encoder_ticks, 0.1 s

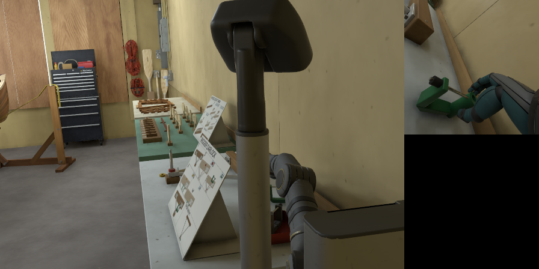R joints 16 54 21 50 -74 56 72, 689 -189 55, 10 -32 -94, 62 -72 32, 39, tips 13 14 104, 17 66 105, 3 66 105. Torso joints 440. Base. Camera -656 328 587, 97 -15 -21, -16 -99 -6
2232,2660,2289,2620,1209,2690,2869,39,13,14,104,17,66,105,3,66,105,440,0,0,2048

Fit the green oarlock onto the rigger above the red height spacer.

2232,2660,2283,2632,1205,2682,2882,32,13,21,103,17,61,104,3,63,105,440,0,0,2048
